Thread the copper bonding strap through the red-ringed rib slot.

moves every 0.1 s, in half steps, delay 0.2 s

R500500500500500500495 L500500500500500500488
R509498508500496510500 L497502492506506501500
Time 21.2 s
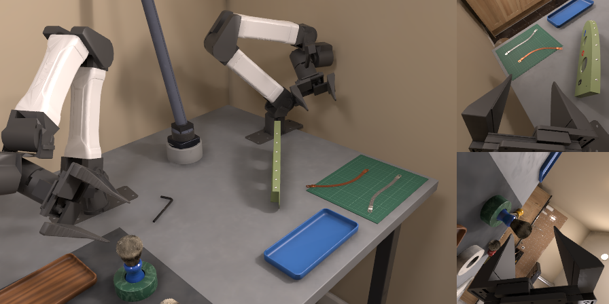C528 R443617406587528460549440563075 L561609517524558422405532494075

R520498520501488527494 L495502481511514501486
R537494535500478546500 L493502468517522499500
R549492548495470562495 L494502459520528497488
R556490560488464563500 L492506453522530496500
R556492566483462556495 L492508450521532494488
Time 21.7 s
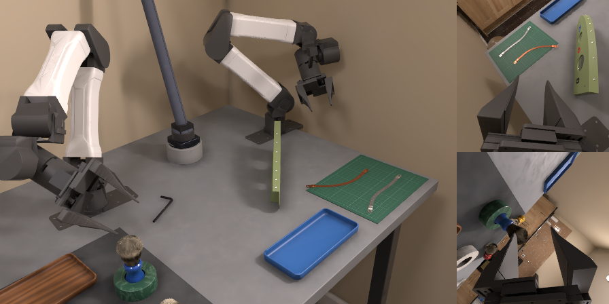C528 R451617412581551471554455571059 L559610512512566426405530511038

R554498567478462547500 L491510446516534495500
R555498571475460539500 L492514443514536495500
R553494575470458530500 L489516443511538494500
R554496580467456526500 L489518440506540495500
R553502583461454522500 L491522442503540498500
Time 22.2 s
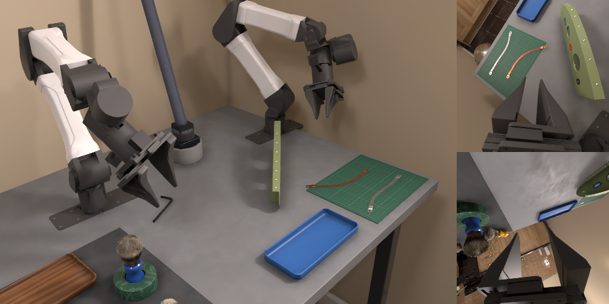C528 R466615427565574480538492592054 L556613499494575435415531544026

R557504585457452520500 L489526443502540496500
R563506585453450521500 L489524446500540497500
R565510588450450523500 L489524446500540500500
R569512590449450522500 L489528450502540503500
R569516590449454519500 L487530454505542504500
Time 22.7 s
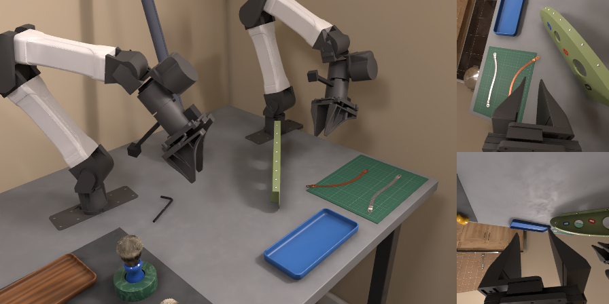C528 R482616448560576477498530595054 L553619486473577442435530570026

R569520590448456515500 L488530459508542504500
R568524589448458507500 L489530463509540505500
R572530584446462496500 L490532467514538505500
R574534580445468484500 L489534473515538503500
R571534569451474475500 L490536477517538502500
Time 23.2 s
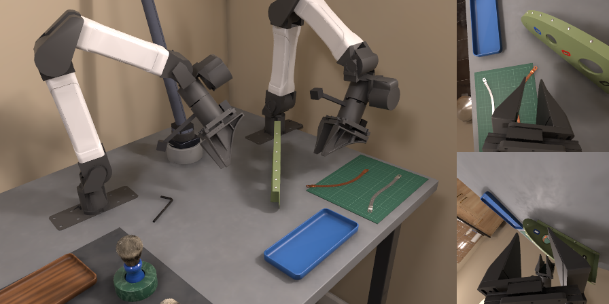C528 R501621470565568467467565569054 L551627476454579460462523590026

R557536555457480470500 L493538480518538501500
R545534536464486470500 L496538485520538500500
R535534523471490472500 L497540490522536499500
R525526513480492477500 L498536494519532498500
R515518506486494485500 L497528500516526498500
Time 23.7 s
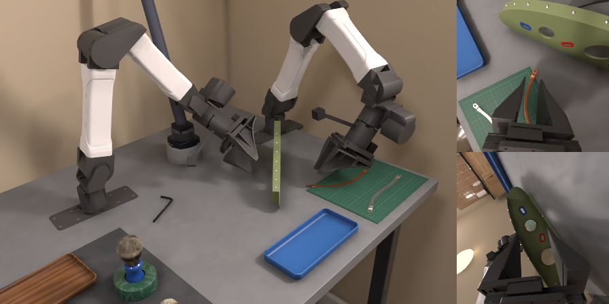C528 R514629482583537459479590538054 L550635472445583489491507599026

R510510503491496492500 L498518501509516498500
L498510501504508499500
hold
hold
R497502500497500502500 L499504498
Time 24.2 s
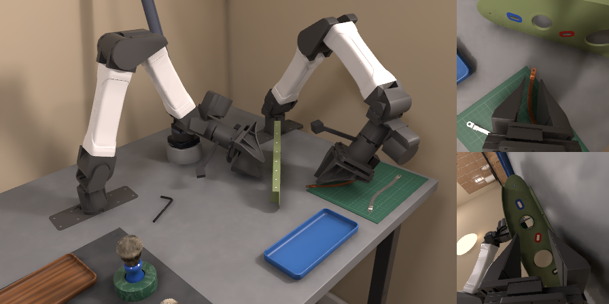C528 R517631483587528459485593533054 L549639472445584501503501600026

L493514500502502506500
L487524500503504510500
R500502500 L487526500502504509500
L494518499
L499508498498500501500
hold
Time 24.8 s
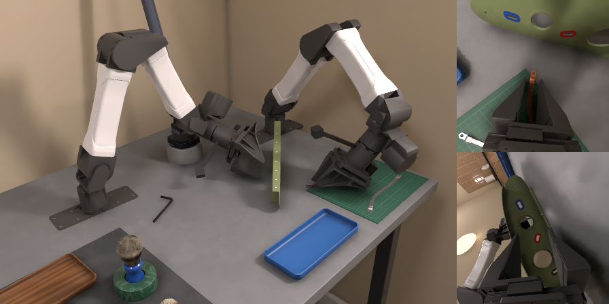C528 R517632483586529459485593533054 L548643472442581503505499600026

L496508498498502501496
L497508500
L498508501500500500496
hold
L498508501500500500496
hold
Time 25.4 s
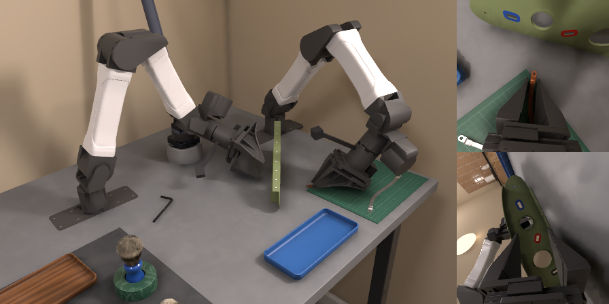C528 R517632483587529459485593533054 L548643471441581503505500600019

L496508501500500500496
hold
L500508503500500500497
hold
hold
